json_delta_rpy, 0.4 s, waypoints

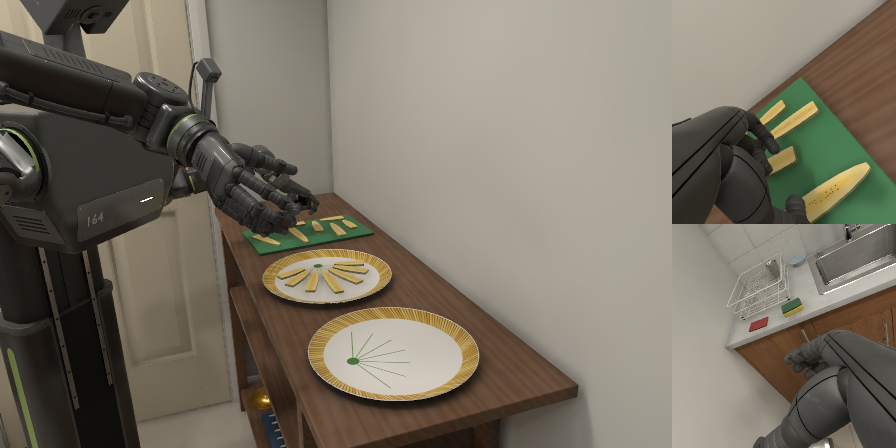R 532 -126 1206, 73 53 -43, 47 -85 -25, 81, tips 13 -10 103, 18 89 104, 3 90 105, -11 90 102, -24 88 86. L 123 616 887, 4 -2 -100, -63 -78 -1, 27, tips 13 -12 90, 13 -67 91, 5 -37 63, -8 -33 55, -17 -33 50. Base. Camera 851 -660 1379, -41 85 -33, 90 43 -3

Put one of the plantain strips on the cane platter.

{"right": {"position": {"x": 0.3, "y": -0.3, "z": -0.8}}, "left": {"position": {"x": -16.4, "y": 2.6, "z": -27.3}, "rotation": {"roll": 0.8, "pitch": 1.7, "yaw": 0.2}, "thumb": {"thumb_x": -0.1, "thumb_y": 0.0, "thumb_z": -0.1}, "index": {"index_x": 0.0, "index_y": -0.1, "index_z": 0.0}, "middle": {"middle_x": -0.2, "middle_y": 0.0, "middle_z": 0.2}, "ring": {"ring_x": -0.1, "ring_y": -0.1, "ring_z": 0.4}, "little": {"little_x": 0.3, "little_y": 0.0, "little_z": -0.2}}, "base": {"forward": 0.0, "left": -0.1, "turn_left": 0.0}}
